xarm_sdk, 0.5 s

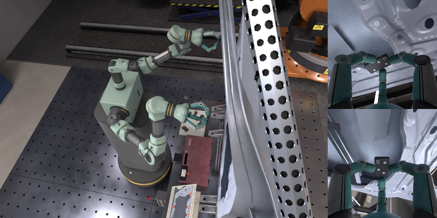R 587 -288 1587, 99 -6 -11, 8 -39 92, 31, tips 0 -26 133, 21 12 133, -18 9 131. L 585 209 1609, 99 4 -10, -5 100 -6, 32, tips 0 24 131, 21 -11 133, -21 -11 133. Base. Camera 595 -845 2492, -19 53 -83, 97 22 -9
right.set_servo_cartesian([586.9, -287.9, 1586.7, 97.0, -22.6, 83.6])
right.set_gripper_position(184)
right.move_thumb(0.0, -25.8, 132.6)
right.move_index(20.6, 11.9, 133.0)
right.move_middle(-18.3, 9.2, 131.2)
left.set_servo_cartesian([585.2, 208.9, 1608.7, -149.5, 83.5, -146.9])
left.set_gripper_position(191)
left.move_thumb(0.0, 24.0, 131.1)
left.move_index(21.1, -10.8, 132.7)
left.move_middle(-21.5, -11.3, 133.0)
base.move(0.0, 0.0, 0.0)

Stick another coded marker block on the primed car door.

right.set_servo_cartesian([659.1, -301.6, 1670.5, 90.3, -31.5, 84.8])
right.set_gripper_position(91)
right.move_thumb(0.0, -21.7, 130.6)
right.move_index(15.9, 6.9, 130.5)
right.move_middle(-15.4, 7.4, 130.4)
left.set_servo_cartesian([658.6, 174.6, 1700.6, -6.2, 89.6, -2.4])
left.set_gripper_position(102)
left.move_thumb(0.0, 23.4, 131.0)
left.move_index(16.2, -9.0, 130.8)
left.move_middle(-16.6, -11.0, 130.9)
base.move(0.0, -0.2, 0.0)
